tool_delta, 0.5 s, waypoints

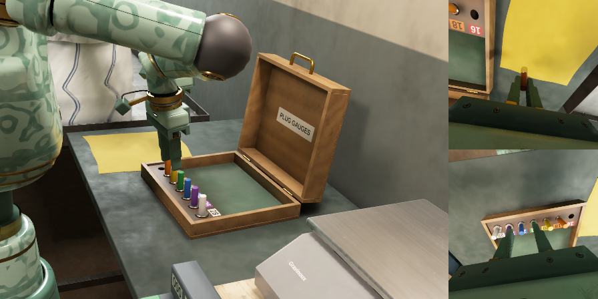R -78 484 1087, 11 99 7, -49 -1 87, 40. L -85 494 1388, 9 99 5, -44 0 90, 13. Base. Camera 1426, 3 39 92, 100 -7 0

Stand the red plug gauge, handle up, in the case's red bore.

R516474489502503506500 L563403497500511500487 B500500500
